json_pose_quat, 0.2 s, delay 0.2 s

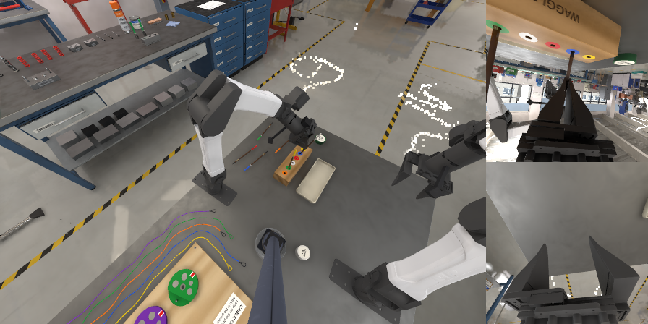R 398 -295 115, -3 4 -100, 4 100 4, 75. L 390 68 98, 18 -80 -57, 98 21 2, 5. Camera -103 40 632, 45 31 -84, 57 -82 0
{"right": {"position": [0.398, -0.295, 0.115], "rotation": [0.015, -0.019, -1.000, -0.020], "gripper": 0.075}, "left": {"position": [0.390, 0.068, 0.098], "rotation": [0.365, 0.561, 0.685, -0.287], "gripper": 0.005}}

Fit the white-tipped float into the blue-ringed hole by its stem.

{"left": {"position": [0.390, 0.072, 0.095], "rotation": [0.382, 0.551, 0.678, -0.303], "gripper": 0.000}}
